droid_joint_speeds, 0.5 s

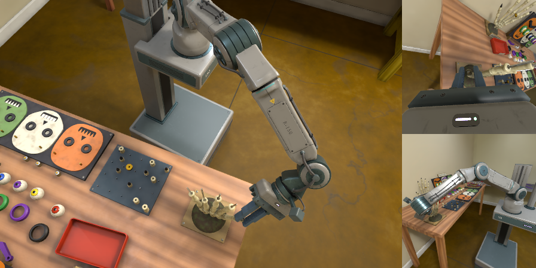R joints 44 61 20 60 -73 78 -115, 520 -528 115, -41 -67 -62, -78 -9 61, 21. Torso joints 489. Base. Camera 474 -728 871, -20 43 -88, 88 48 3

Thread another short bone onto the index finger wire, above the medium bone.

[-0.01, -0.15, 0.01, 0.31, 0.03, -0.04, 0.18, 0.81, 0.000, 0.000, 0.000, 0.000]
